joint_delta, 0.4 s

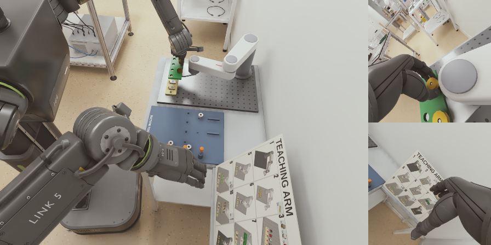R joints 146 79 -127 129 80 -73 51, 442 -299 356, 0 0 -100, 100 0 0, 81, tips 13 -10 103, 18 89 104, 3 90 105, -11 90 102, -24 88 86. L joints 109 37 -144 101 79 -79 154, 488 325 116, 0 0 -100, 2 -100 0, 22, tips 12 -22 105, 20 -57 106, 5 -57 105, -8 -34 55, -17 -33 50. Torso joints 766. Base. Camera 439 -487 807, 5 57 -82, 100 -5 2

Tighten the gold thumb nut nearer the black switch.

R500499500500500500501500t500500500 L510510489525460518472482t502483494i499505497m500505496r499500496l501500497 B500500500
